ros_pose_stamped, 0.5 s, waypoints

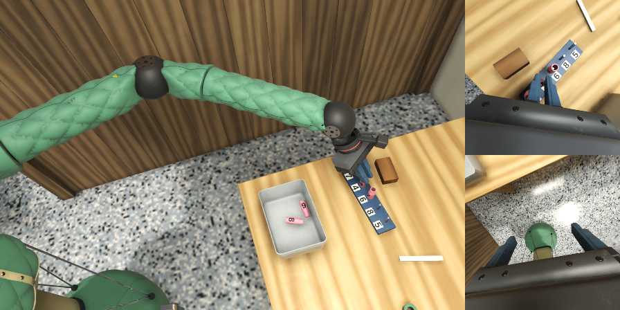R 619 -169 295, 0 0 -100, 0 -100 0, 110. L 1071 198 63, 35 -37 -86, -73 -68 0, 9. Camera 817 -199 956, -9 52 -85, 98 -11 -17
right_pose: {position: {x: 0.6189, y: -0.1687, z: 0.2946}, orientation: {x: 1.000, y: -0.001, z: -0.001, w: 0.001}}
right_gripper: {position: 0.1100}
left_pose: {position: {x: 1.0708, y: 0.1976, z: 0.0631}, orientation: {x: 0.885, y: -0.385, z: 0.241, w: 0.104}}
left_gripper: {position: 0.0094}

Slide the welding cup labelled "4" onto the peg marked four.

right_pose: {position: {x: 0.6191, y: -0.1689, z: 0.2939}, orientation: {x: 1.000, y: -0.001, z: -0.001, w: 0.001}}
left_pose: {position: {x: 1.0709, y: 0.1975, z: 0.0616}, orientation: {x: 0.887, y: -0.385, z: 0.234, w: 0.104}}
left_gripper: {position: 0.0304}
